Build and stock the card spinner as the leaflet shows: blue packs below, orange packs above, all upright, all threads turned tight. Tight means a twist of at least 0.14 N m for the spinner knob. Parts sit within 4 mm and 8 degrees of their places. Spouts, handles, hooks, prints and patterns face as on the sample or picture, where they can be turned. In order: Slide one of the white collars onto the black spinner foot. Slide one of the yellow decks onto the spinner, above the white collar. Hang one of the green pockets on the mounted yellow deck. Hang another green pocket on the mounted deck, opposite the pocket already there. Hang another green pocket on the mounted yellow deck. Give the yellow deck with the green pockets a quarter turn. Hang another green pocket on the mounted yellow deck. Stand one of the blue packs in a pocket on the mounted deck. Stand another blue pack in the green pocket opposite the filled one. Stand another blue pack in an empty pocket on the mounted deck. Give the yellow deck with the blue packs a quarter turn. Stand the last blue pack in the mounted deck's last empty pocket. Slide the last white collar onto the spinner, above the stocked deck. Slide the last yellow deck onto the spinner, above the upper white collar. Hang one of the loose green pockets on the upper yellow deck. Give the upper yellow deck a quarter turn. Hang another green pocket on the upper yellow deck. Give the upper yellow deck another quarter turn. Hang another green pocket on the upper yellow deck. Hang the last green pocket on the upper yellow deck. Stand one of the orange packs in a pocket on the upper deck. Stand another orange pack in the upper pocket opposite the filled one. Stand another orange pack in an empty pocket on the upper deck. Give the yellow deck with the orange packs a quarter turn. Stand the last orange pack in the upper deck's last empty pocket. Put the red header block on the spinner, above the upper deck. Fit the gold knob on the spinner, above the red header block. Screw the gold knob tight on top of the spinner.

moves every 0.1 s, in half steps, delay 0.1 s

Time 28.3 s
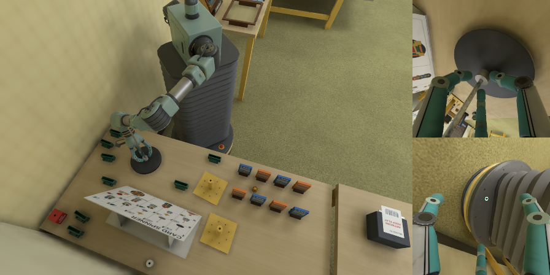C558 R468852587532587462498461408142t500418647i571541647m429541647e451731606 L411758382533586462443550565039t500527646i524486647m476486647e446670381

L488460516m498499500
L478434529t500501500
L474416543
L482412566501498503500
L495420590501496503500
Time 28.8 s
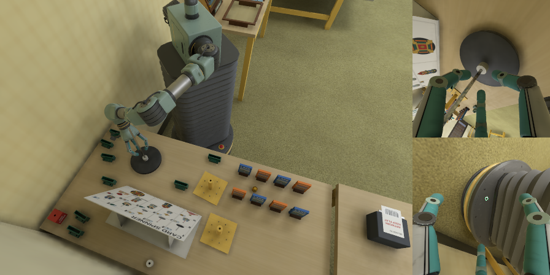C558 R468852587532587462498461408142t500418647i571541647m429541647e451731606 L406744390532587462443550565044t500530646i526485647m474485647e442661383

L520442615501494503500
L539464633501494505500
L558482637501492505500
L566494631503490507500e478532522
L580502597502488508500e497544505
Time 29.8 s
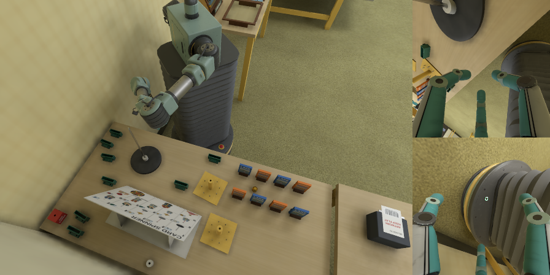C558 R468852587532587462498461408142t500418647i571541647m429541647e451731606 L434739419526591469427540556044t500530646i526485647m474485647e446665380

L589514374504486509500
L591510375504484509500
L597504381504482512500
L606498389503480514500
L614488398505478515500
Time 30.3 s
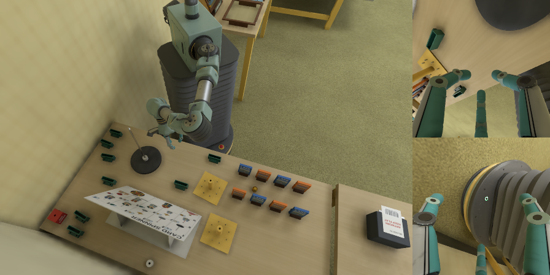C558 R468852586532587462498461408142t500418647i571541647m429541647e451731606 L455743391521595476417531547044t500530646i526485647m474485647e488663363

L624480409505476515500
L631472422507474516500
L633464433507472516500
L633460438509468517500
L629458433510466518500e662502604
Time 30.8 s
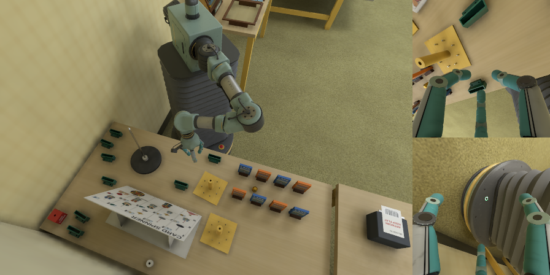C558 R468852586532587463498461408142t500418647i571541647m429541647e451731606 L486737371512598486405516528044t500530646i526485647m474485647e546659375

L610460421511466516500e621506589
L586466411511466516500e572510562
L545476406511470513500e519506519
L510484406510474511500e483504485
L486490415508480507500e462500466
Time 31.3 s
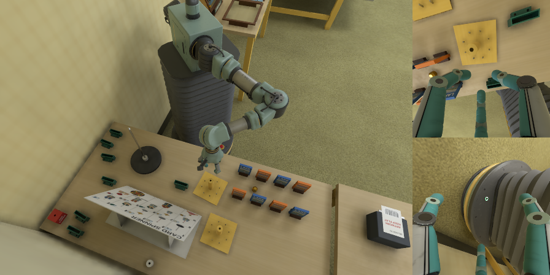C558 R468852587532587463498461408142t500418647i571541647m429541647e451731606 L503730353503600496400503506044t500530646i526485647m474485647e563661388

L482494429506484506500e461502467
L488504458502490504500
L495514481
hold
hold
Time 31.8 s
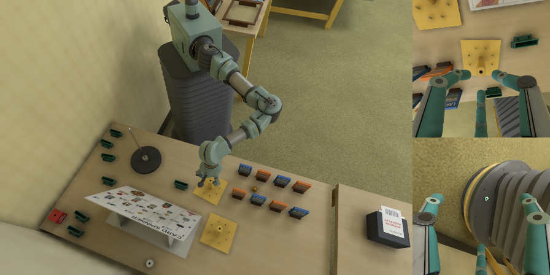C558 R468852586532587463498461408142t500418647i571541647m429541647e451731605 L500732341500600500400500497044t500530646i526485647m474485647e556661382

L501498503
hold
L501498503
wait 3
L500496504
hold
hold
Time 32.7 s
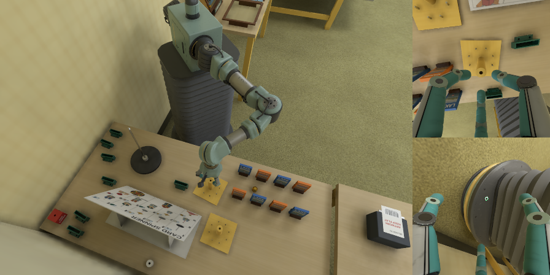C558 R468852586532587463498461408142t500418647i571541647m429541647e451731605 L500732341500600500400500497044t500530646i526485647m474485647e556661382

hold
L500514500
L500530500501498498500
L500546500
L499548502
L501542503
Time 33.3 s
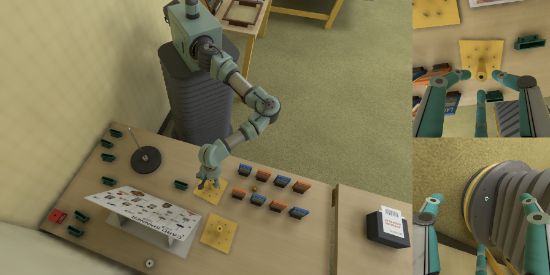C558 R468852586532587463498461408142t500418647i571541647m429541647e451731605 L500738341500600500400500496044t500530646i526485647m474485647e555661381

L501530503
L501516503
hold
hold
hold
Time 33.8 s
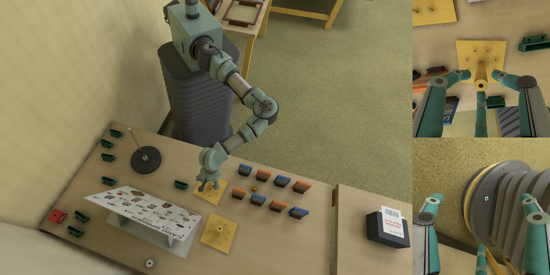C558 R468852586532587463498461408142t500418647i571541647m429541647e451731605 L500744341500600500400500496044t500530646i526485647m474485647e553662380

Lt500496500i496502500m504503500
Lt500488500i490506500m511507500
Li490506500m511507500
Lt500488500i489506500m511506499
Lt500497499i495503498m505503498
Lt500492496i489506494m512507493
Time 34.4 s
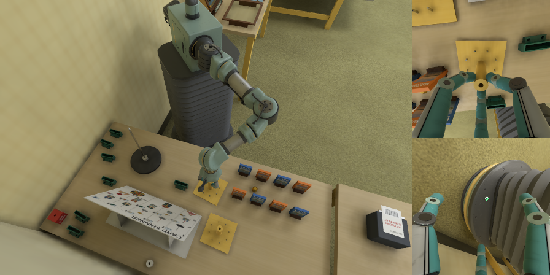C558 R468852586532587463498461408142t500418647i571541647m429541647e451731605 L500744341500600500400500496021t500518647i517490648m484491648e553662380

Lt500486492i481511487m520512487
Lt500482490i477513485m524513484
Lm523512485
hold
Lt500486493i481511488m520510488
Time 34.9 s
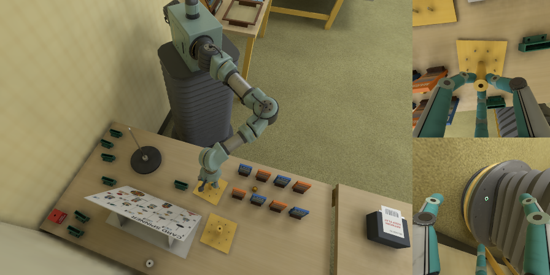C558 R468852586532587463498461408142t500418647i571541647m429541647e451731605 L500744341500600500400500496018t500517645i516491646m485493646e553662380

Lt500490495i485509491m516507491
hold
hold
L501476503t500489495i484509491e509506508
L495454504
L473436514
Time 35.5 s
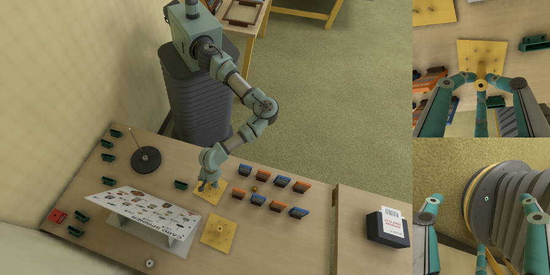C558 R468852586532587463498461408142t500418647i571541647m429541647e451731605 L500744341501600500400501496019t500518646i516491646m486492646e554662381

L447432526
L414432542500502500500t500488494i483509490m516508491
L390434551500506500500t500486493i480511488m519509489
L376434556500516500500t500484492i478512486m521511487
L374430555500526500500t500483491i477512485m522511486
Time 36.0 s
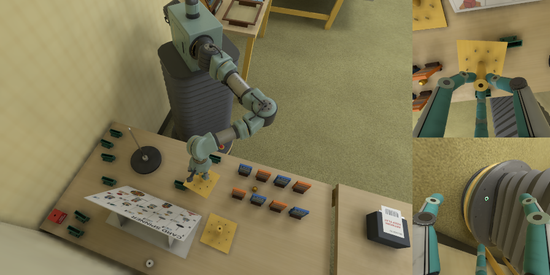C558 R468852586532587463498461408142t500418647i571541647m429541647e451731605 L487729347500600500400500497019t500517645i516491646m486492646e549660377

L376424552500536500500
L381418550500544500500
L387412549500554500500
L395406547502560501500
L407398547502564501500
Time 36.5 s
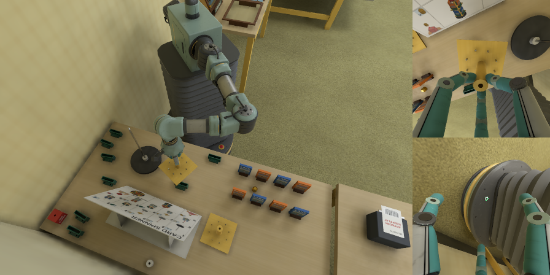C558 R468852586532587463498461408142t500418647i571541647m429541647e451731605 L456710360500600500405501531018t500517645i516491646m486492646e523654366

L417390546500566500500e409452485
L429384544500570500500e418438493
L439380543500572500500
L448380544500572500500
L455384543500570500500
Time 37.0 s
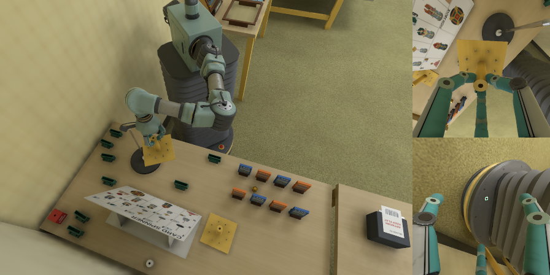C558 R468852586532587463498461408142t500418647i571541647m429541647e451731606 L439688368500600500431500572018t500517645i516491646m486492646e508644364

L463394543500562500500
L473406542500554500500
L483422544500544500500
L492440540500534500500
L500472528500520500500
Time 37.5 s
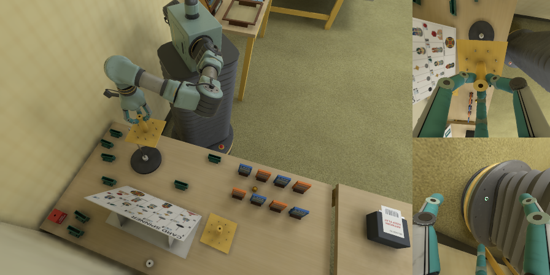C558 R468852586532587463498461408142t500418647i571541647m429541647e451731606 L431664379500600500474500597018t500517645i516491646m486492646e495627368

L502498513500510500500
L502510504
hold
L502500501
hold
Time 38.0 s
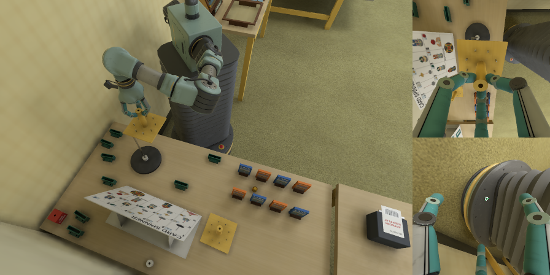C558 R468852586532587463498461408142t500418647i571541647m429541647e451731606 L430663381501600500481500598018t500517645i516491646m486492646e495627368

hold
hold
Lt500484492i477513485m522510487
hold
L504498500
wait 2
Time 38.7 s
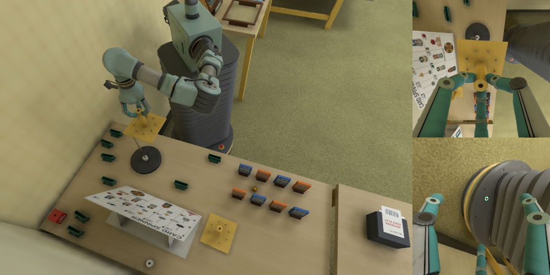C558 R468852586532587463498461408142t500418647i571541647m429541647e451731606 L431663381501600500481500598018t500517645i516491646m486492646e495627368

hold
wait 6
L482496503
L461496502499498502500
L441498502499496502500
L432498504499494502500
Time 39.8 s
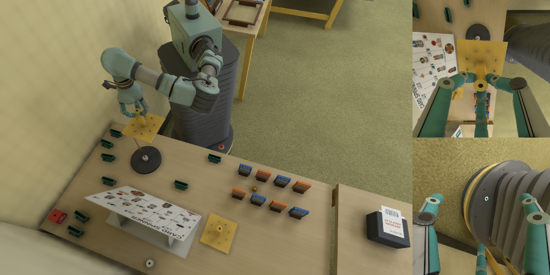C558 R468852586532587463498461408142t500418647i571541647m429541647e451731606 L426663381500600500480500598018t500517645i516491646m486492646e490626368

L432498504500494500500
L440498503
L457500502497496501500
L473500502
L488500500
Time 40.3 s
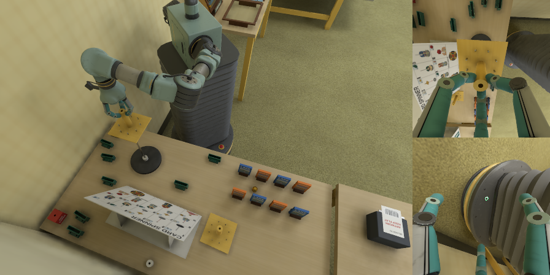C558 R468852587532587463498461408142t500418647i571541647m429541647e451731606 L413664382501600499476501597018t500517645i516491646m486492646e479624371

L497500501
L502502501
L503504502
L502504501
L502506501
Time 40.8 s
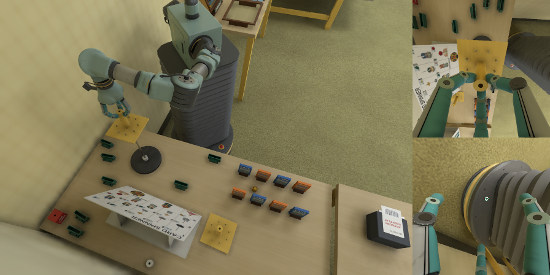C558 R468852587532587463498461408142t500418647i571541647m429541647e451731606 L411665382500600499476501597018t500517645i516491646m486492646e478625371

L502506501
L503506502
hold
hold
L502498501
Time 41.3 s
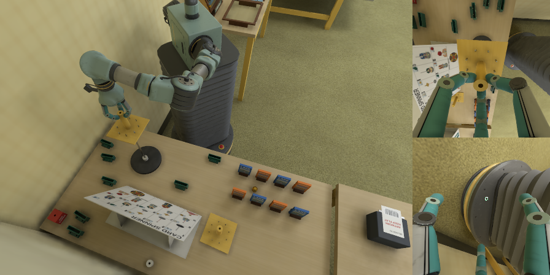C558 R468852586532587462498461408142t500418647i571541647m429541647e451731606 L411667382500600499476501597018t500517645i516491646m486492646e478626371

hold
Lt501484492m522509488
L502500501t501485493i478512487m520508489
L502514501t501488494i481510489m517506491
L502534501t501490495i483509491m515505493
L502556501t501491496i485508492m513505494
L502572501497500498500t501492496i485507492m511504494
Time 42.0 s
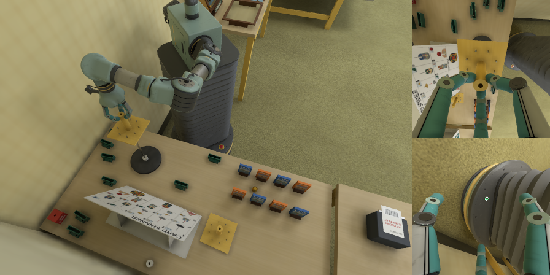C558 R468852587532587462498461408142t500418647i571541647m429541647e451731606 L411669382500600498476501597019t500517645i516491646m486491646e478628370

L502576504488500497500t501493497i486507493m511504495
L501574505477500496500t501493497i487507493m510504495
L501564505471500494500t501494497i487507493
L501556505469500493500t501494497i488506493
L500552504467500492500t501494498m509504496
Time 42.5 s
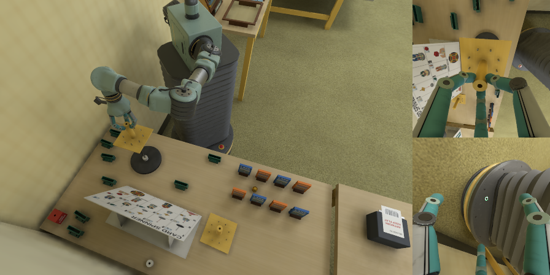C558 R468852586532587462498461408142t500418647i571541647m429541647e451731606 L411688382504599485476516596019t500517645i517490646m485491646e475635369

L500552504467500492500
L500556504467500492500t501495498
L501562505469500493500t501495498i488507494
L501570503473500495500t501495498
L501576503477500496500e457542509
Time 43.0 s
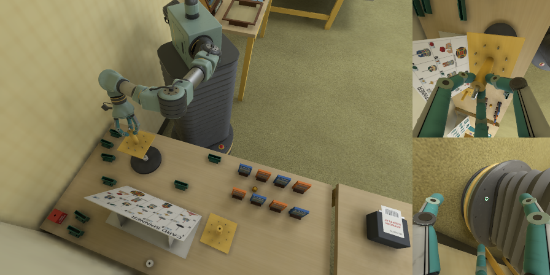C558 R468852587532587462498461408142t500418647i571541647m429541647e451731606 L411700382509592463478538590020t500517645i517489646m485491647e467637371

L502582501483500497500
L502584501488500497500
L501584498
L501584498
L501578498t501496499i487508493m510503496
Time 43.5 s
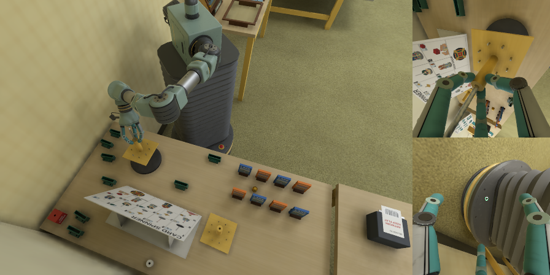C558 R468852587532587462498461408142t500418647i571541647m429541647e451731606 L411718382512587452479550584020t500516645i517489647m485491647e460647372

L501570498e485536505
L501556498e487526506
L501542498e490520505
L501528498
L501514498
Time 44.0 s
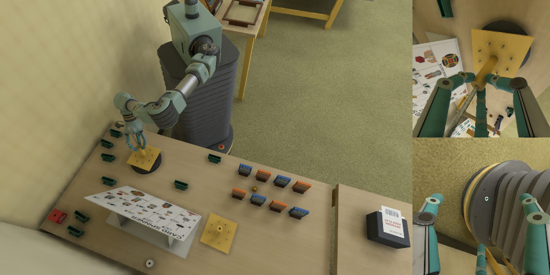C558 R468852587532587462498461408142t500418647i571541647m429541647e451731605 L411734382512587452479550584021t500517645i517489647m485491647e457656373

hold
Lt501497499m510502495
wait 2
Lt500498500i493504497m505501498
Lt500499500i500500501m500500501
Lt500501500i501499500m499499500
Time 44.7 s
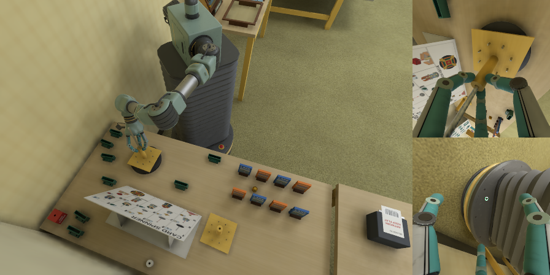C558 R468852587532587462498461408142t500418647i571541647m429541647e451731605 L411736382512587452479550584021t500517645i517489647m484490647e457657373

Lt500503500i502499500m498499500
L502496497t500504500i503499499m497498499
Lt500506500i504498499m494496499
Lt500507501i503499500m495497500
Lt500505501i502500500m497499500
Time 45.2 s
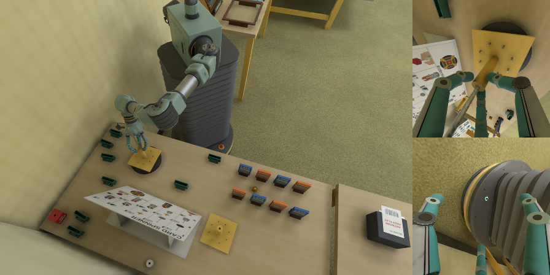C558 R468852586532587462498461408142t500418647i571541647m429541647e451731605 L411736382512587451479550584032t500523645i521486647m479487647e457657373

Lt500502501m499500500
L502496501
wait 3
L500478512t500505500i505498500m496498500
L496462526
L495460555504504500500
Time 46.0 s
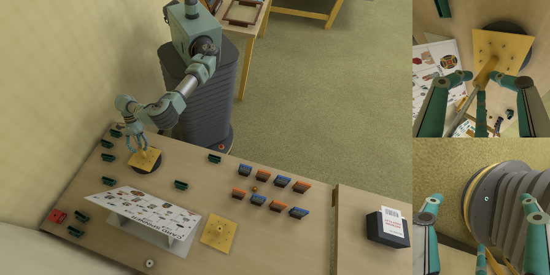C558 R468852587532587462498461408142t500418647i571541647m429541647e451731605 L411735382512587451479550584038t500527646i523486647m477486647e457657373

L498476578508508498500
L514492581516514496500
L539500563522518494500
L578508521526524495500
L608514483529528494500
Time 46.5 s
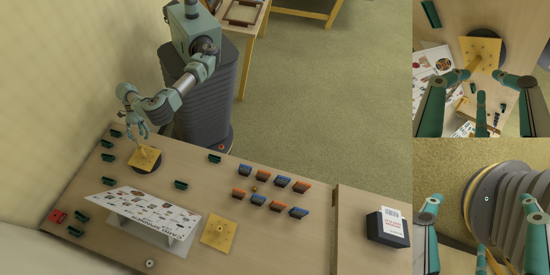C558 R468852587532587462498461408142t500418647i571541647m429541647e451731605 L412730397510590458486543589046t500531646i527485647m474485647e454654375

L627518452530530497500
L630516435530530497500
L626514419526526499500
L615512406523524500500
L599514389522522502500
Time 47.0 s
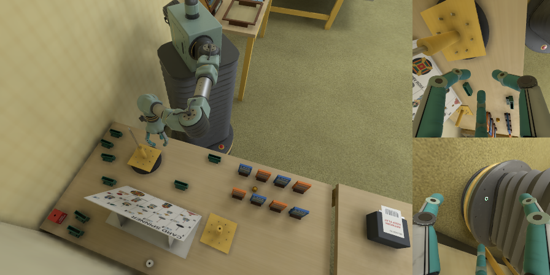C558 R468852586532587462498461408142t500418647i571541647m429541647e451731605 L441735386505598479511520597046t500531646i527485647m474485647e500657363

L584518375521522501500
L567520365518520501500
L552522366515520502500
L541522378512518503500
L533524394511516502500
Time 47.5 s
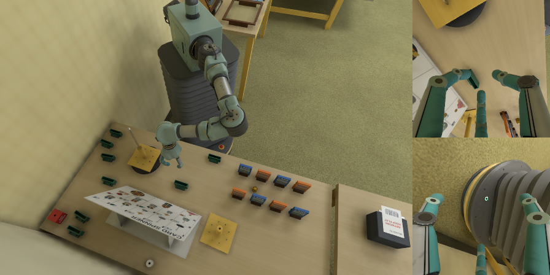C558 R468852586532587463498461408142t500418647i571541647m429541647e451731605 L458740357501600495526505596046t500531646i527485647m474485647e524659366

L525532424508510502500
L515540451504506500500
L508542479502504501500
L502534492
L502520501
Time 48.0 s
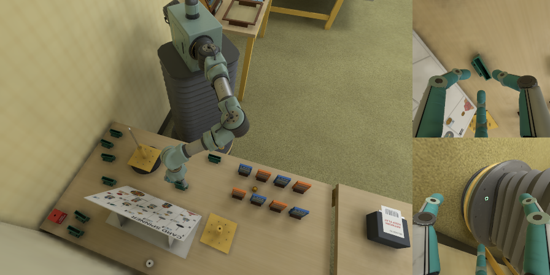C558 R468852586532587463498461408142t500418647i571541647m429541647e451731605 L462749343500600500533500595046t500531646i527485647m474485647e522660365

hold
hold
hold
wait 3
L498496503
hold
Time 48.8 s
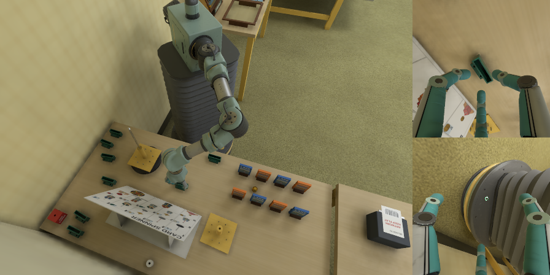C558 R468852586532587463498461408142t500418647i571541647m429541647e451731605 L462751343500600500533500594046t500531646i527485647m474485647e522660365

hold
hold
L502510501498498499500
L502526501
L502540501
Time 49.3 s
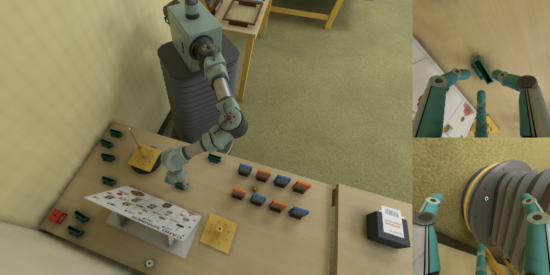C558 R468852586532587463498461408142t500418647i571541647m429541647e451731605 L462752343500600500532500595046t500531646i527485647m474485647e521661365

L502544501
L502536501
L502526501
L501512503
L501504503500500500500
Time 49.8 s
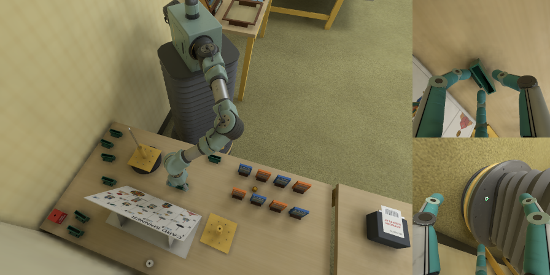C558 R468852586532587463498461408142t500418647i571541647m429541647e451731605 L462761343500600499532501595046t500531646i527485647m474485647e517663365

L501498503
hold
hold
Lt500492500i492504500m507504500
Lt500488500i489506500m511506500
Lt500489500i490506500
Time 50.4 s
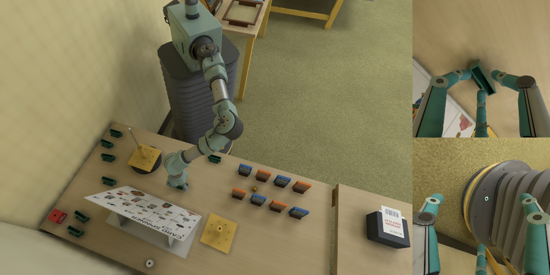C558 R468852586532587463498461408142t500418647i571541647m429541647e451731605 L462761343500600500532500595033t500524647i522488647m479488647e517663365

Lt500497499i495503498m505503498
Lt500495497i492505496m507505496
Lt500494497
Lt500492498
Lt500493498i495504498m505504498
